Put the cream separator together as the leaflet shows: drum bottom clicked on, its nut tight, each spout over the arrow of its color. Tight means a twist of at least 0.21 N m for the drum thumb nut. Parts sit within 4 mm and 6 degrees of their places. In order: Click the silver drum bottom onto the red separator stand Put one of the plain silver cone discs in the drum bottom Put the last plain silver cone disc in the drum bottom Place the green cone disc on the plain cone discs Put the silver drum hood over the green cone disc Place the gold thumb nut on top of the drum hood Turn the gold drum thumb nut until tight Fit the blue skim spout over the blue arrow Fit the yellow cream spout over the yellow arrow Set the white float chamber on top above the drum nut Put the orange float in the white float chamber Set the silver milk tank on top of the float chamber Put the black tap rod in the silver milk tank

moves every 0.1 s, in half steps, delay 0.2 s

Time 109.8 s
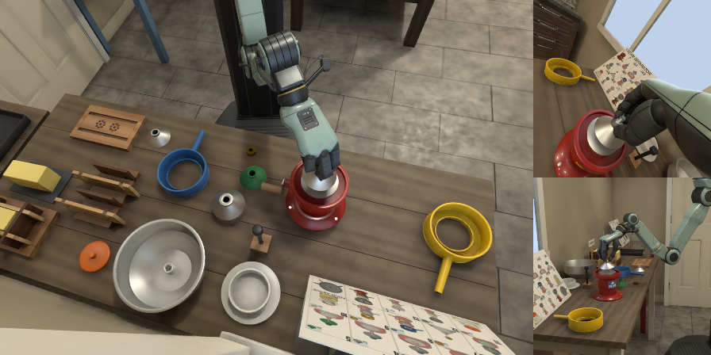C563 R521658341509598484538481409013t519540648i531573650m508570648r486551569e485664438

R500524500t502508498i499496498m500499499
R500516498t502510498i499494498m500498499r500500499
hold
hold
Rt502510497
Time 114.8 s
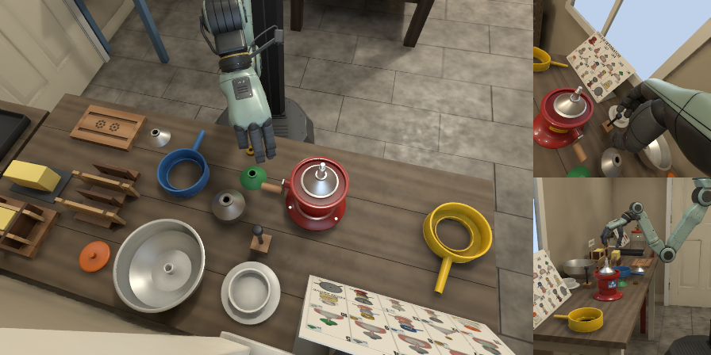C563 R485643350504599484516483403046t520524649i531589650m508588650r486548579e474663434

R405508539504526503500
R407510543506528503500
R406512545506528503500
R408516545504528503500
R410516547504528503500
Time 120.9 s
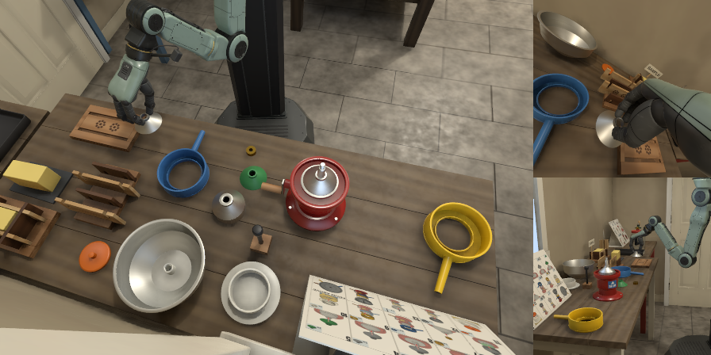C563 R401670396491600496440492420019t520536648i531575650m508575650r486551569e459677473

R559444430500486500500
R565454429500484498500
R569460429500482498500
R573468432500480500500
R578474435498480500500
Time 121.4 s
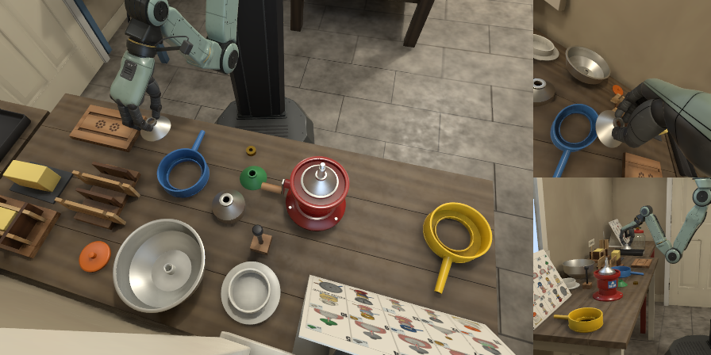C563 R417654377492600496451493413019t520536648i530574650m508574650r486551568e453670453

R584478438498480498500
R586480440498478498500
R587482444498478500500
R590484449500478500500
R594484453500478498500
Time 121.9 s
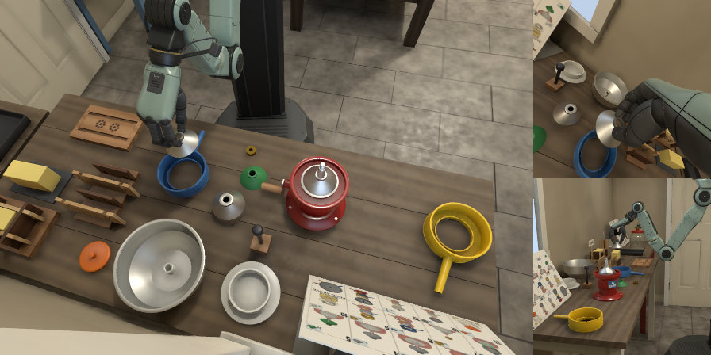C563 R439647359493600495470493405019t520536648i530574650m508574650r486551568e459665439

R595484457498478498500
R597484462498478500500
R598484466498478500500
R599484470498480498500
R601484474498480498500
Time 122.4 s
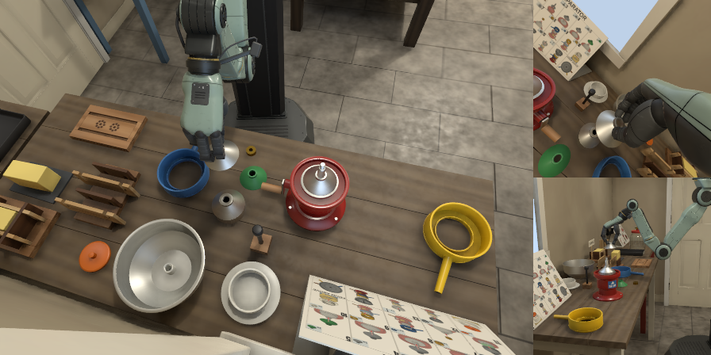C563 R466643347494600494490493401019t520536648i530574650m508574650r486551568e469659429

R602484477500480498500
R604484481500482500500
R603484487498484500500
R604482491498484498500
R602486495500486498500
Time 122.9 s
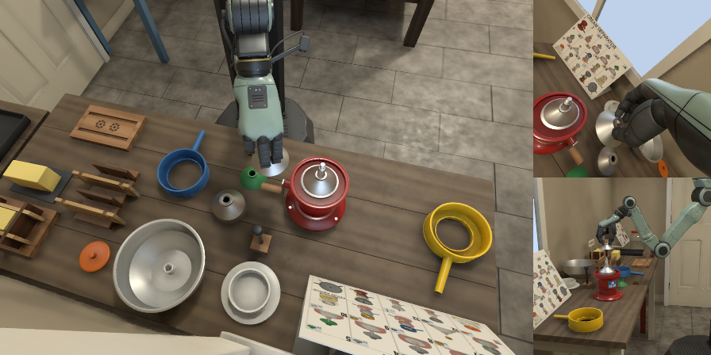C563 R495638341495600493508493401019t520536648i530574650m508574650r486551568e481654423

R595496498500488498500
R585510502498490498500
R554524502498494500500
R524532502
R504522501
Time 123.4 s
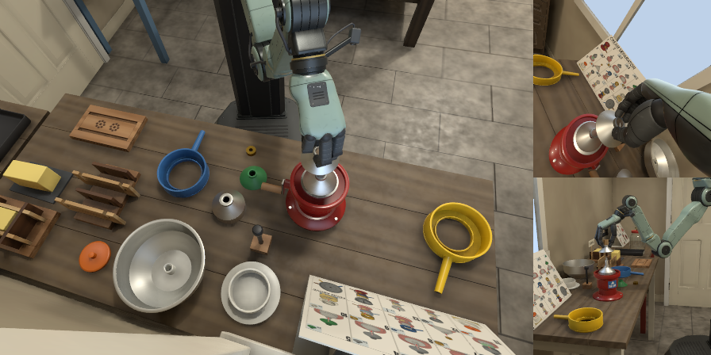C563 R520638340496600492520493402019t520536648i530574650m508574650r486551568e495651422

hold
hold
hold
R502510502497500504500
R502524502497500508500
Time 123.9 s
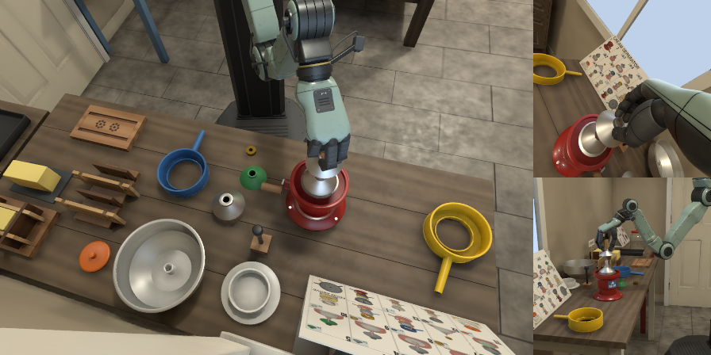C563 R522642340496600492520493402019t520536648i530574650m508574650r486551568e495653425

R502532502497500506500
R500536502
R498538500
R498538500
R500534500
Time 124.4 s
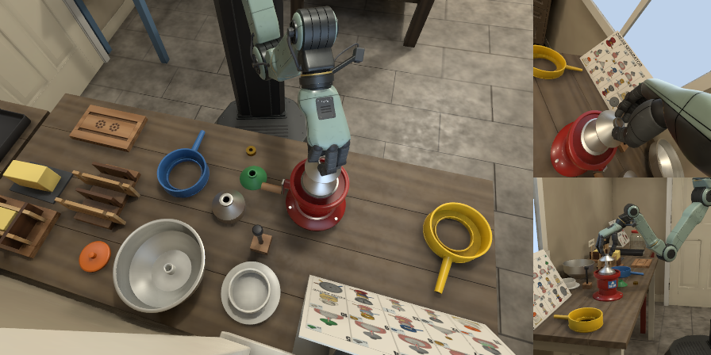C563 R522649340493599490520492402019t520536648i530574650m508574650r486551568e495656429

R500532500
R500528500
R500524502
R500520500
R500518500
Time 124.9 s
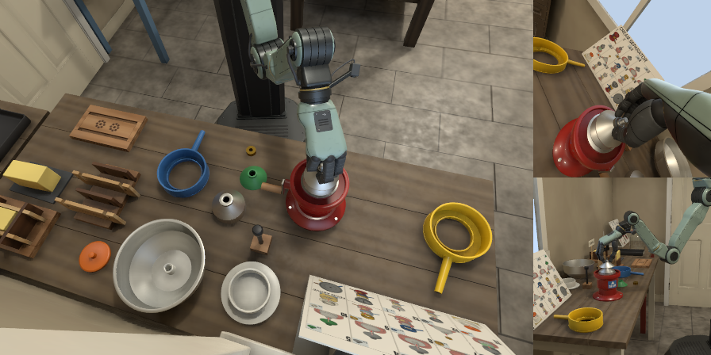C563 R522658340493599490520492402019t520536648i530574650m508574650r486551568e493660434

R500512500t502512497m499494497r500501499
R500504500
hold
hold
Rt501506498i500497499m500497499
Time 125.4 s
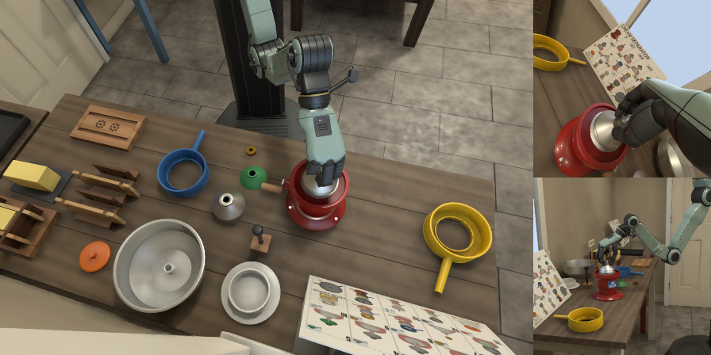C563 R522662340493599490520492402019t521536649i530574650m508574649r486552567e492662436

Rt499500500i500499500m500500501
Rt500499500i500501500m500501500
hold
Rt500499500i500501500m500501500
Ri500501500m500502500
Rt500495500i500505500m500506500r500500501
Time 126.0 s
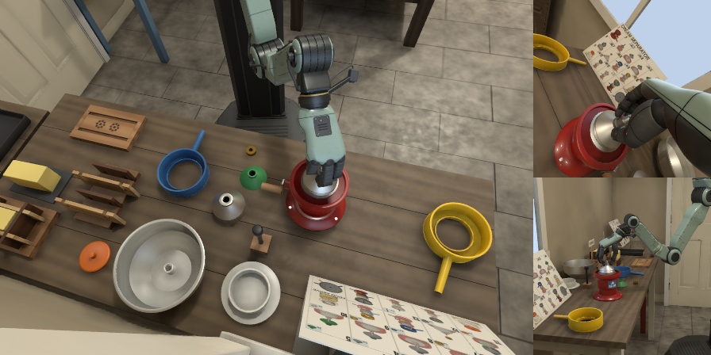C563 R522662340493599490520492402022t521534649i531576650m508575649r486552567e492662436

Rt500492500i500509500m500509500r500498505
Rt499491500i500511500m500511500r500499506
Rr500499506
Rr500499506
Rr500499505
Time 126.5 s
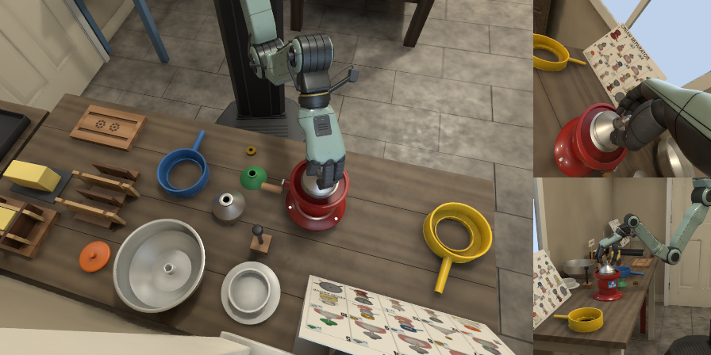C563 R522662340493599490520492402040t520526649i531585650m508585649r486550572e492662436

Rr500499504
hold
R500492500
R500476500
R500456500
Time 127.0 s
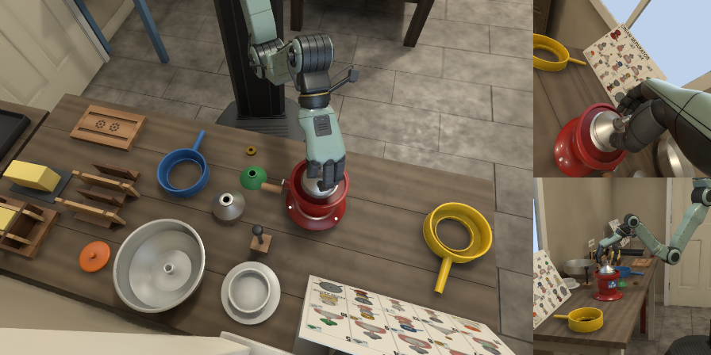C563 R522662340493599490520492402046t519523649i531589650m508589649r486549579e492662436

R500442502
R498434502
R496432501
R483450508502504500500
R463480519502512500500
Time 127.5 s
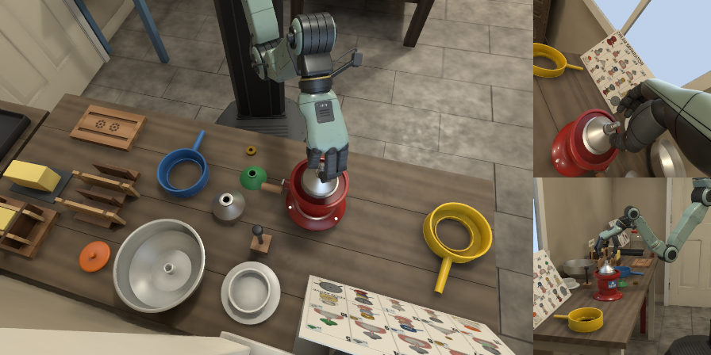C563 R522649340493599490520491402046t519523649i531589650m508589649r486549579e495657430

R443510528500520498500
R430532534500526498500
R426546536502530498500
R429550532502534498500
R433552531502534500500
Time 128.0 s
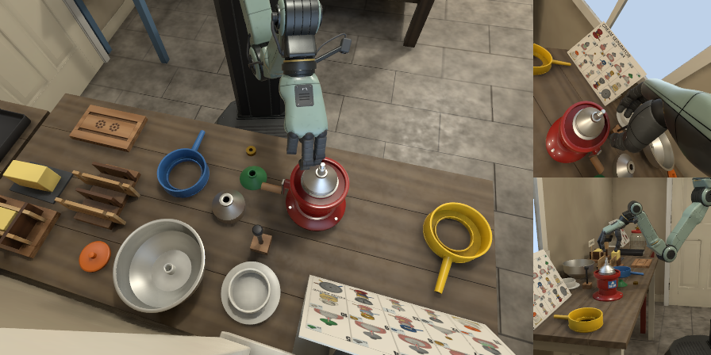C563 R510646346493599491506491401046t519523649i531589650m508589649r486549579e491659431

R435554531502534500500
R437560531500534498500
R437568531500532498500
R439574529500528500500
R446580526500524500500
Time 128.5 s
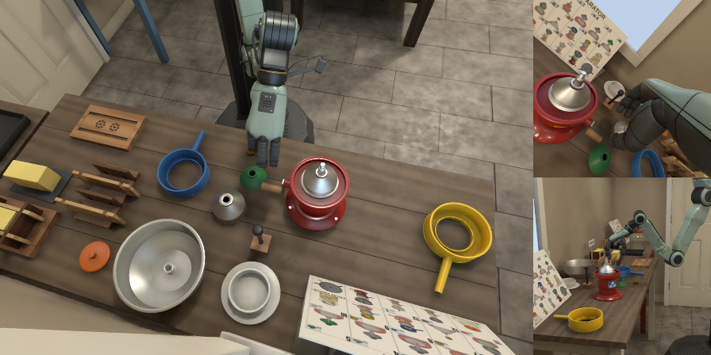C563 R491661355493600494474493404046t519523649i531589650m508589649r486549579e484669445

R456584522500518500500
R467584515500514500500
R480572509500510502500
R491554505
R497532504500502500500
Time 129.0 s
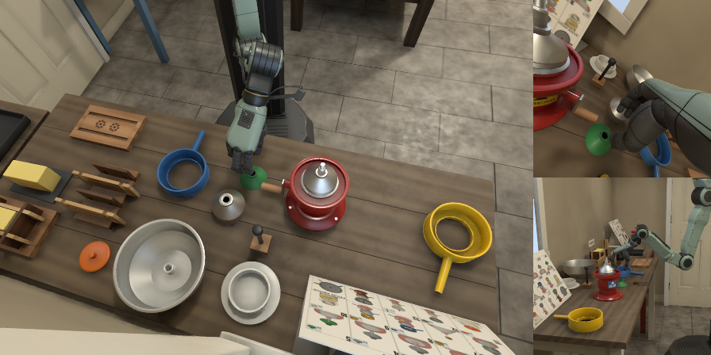C563 R478683362493600496454493411046t519523649i531589650m508589649r486549579e478676463

R500512502
hold
R500500500
hold
R500506500
R500518500
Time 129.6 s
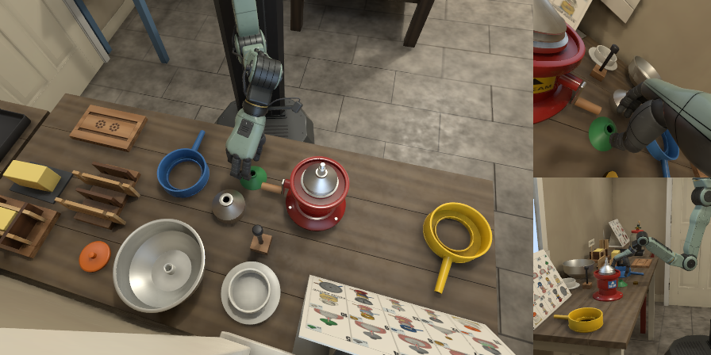C563 R476691362493600496452493412046t519523649i531589650m508589649r486549579e477677468

R500528500
R500532500
R500532500
R500530500
R500520500
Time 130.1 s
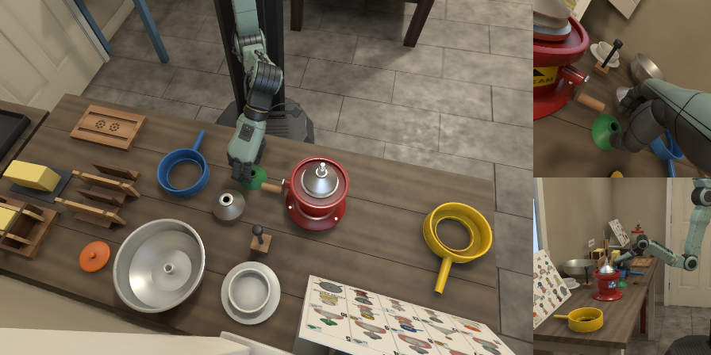C563 R476696362493600496452493412046t519523649i531589650m508589649r486549579e477677470

R500510502
hold
hold
hold
Rt500504500i500497500m501497500
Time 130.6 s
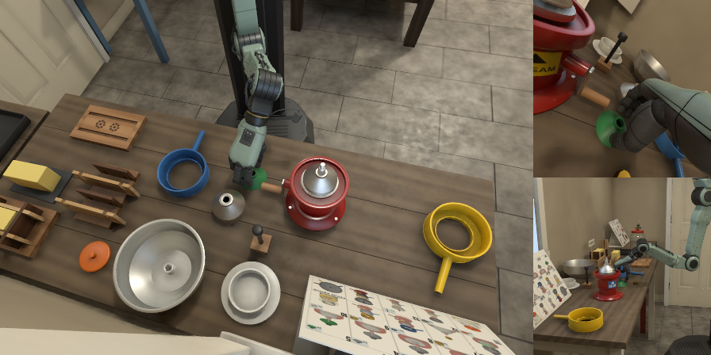C563 R476701363493600496452493412046t519523649i531589650m508589649r486549579e476678472

Rt500506500i500496500m501496500
Ri500496500m500496500
Rt500504500i500496500m500496500
Rt500504500i500496500m500496500
Rt500504500i500496500m500496500
Rt500504500i500496500m500496500
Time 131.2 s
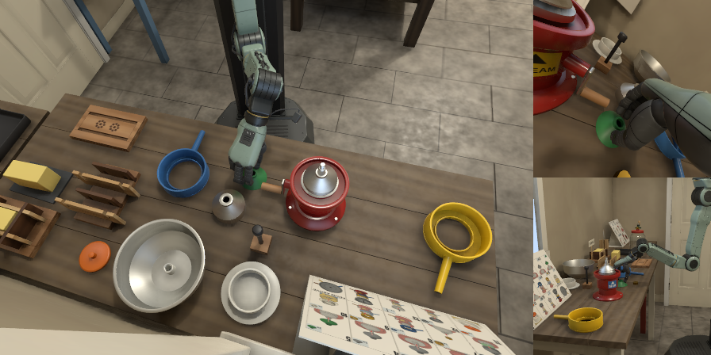C563 R476701363493600496452493412036t520529649i531584650m508584649r486549579e476678472

Rt500504500i500496500m500496500
Rt500505500i500496500m500496500
Rt500504500i500495500m500496500
Rt499500500i499500500m500499500
Rt500505498i499499499m500499499
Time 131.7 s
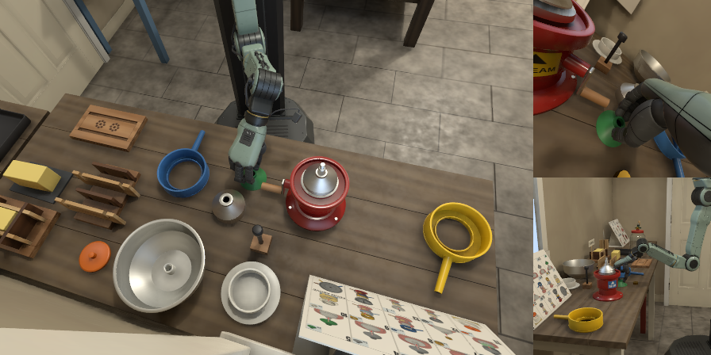C563 R476701363493600496452493412023t520535649i531577650m508577649r486549579e476678472

Rt501510497i499497499m500497499r500500497
Rt501513496i500494498m500495498
Rt501512497r500500496
Rm499494498r500500497
Ri499495499r500500497
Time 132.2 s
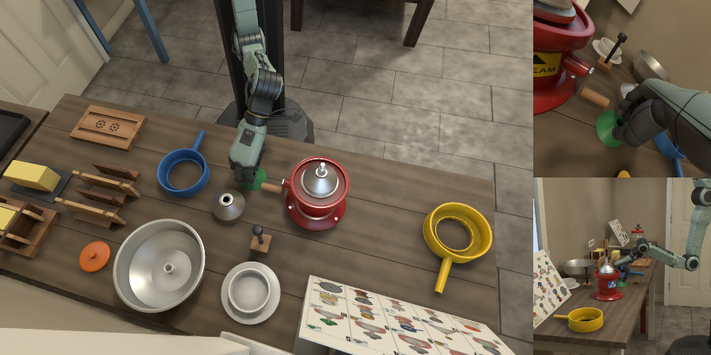C563 R476701362493600496452493412021t520537648i530576650m508577650r486549577e476678472

Rr500501497
hold
R500492500r500501497
R500476500
R501450496500498500500i499494498r500501497
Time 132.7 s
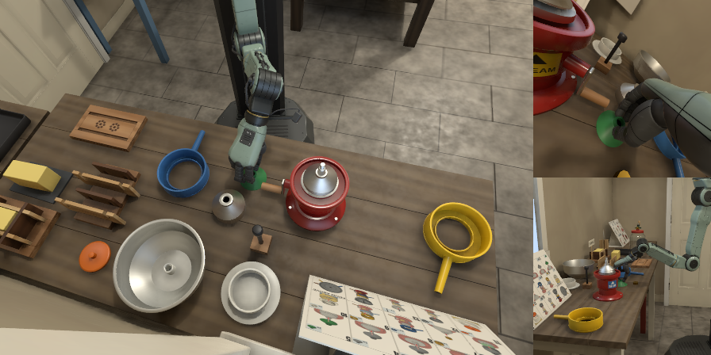C563 R476701363493600496452493412020t520537648i531576650m508577649r486550572e476678472

R501424494500496500500
R503408490500494500500
R505400482500492500500
R508398475502488500500
R511402465502486500500r500501499
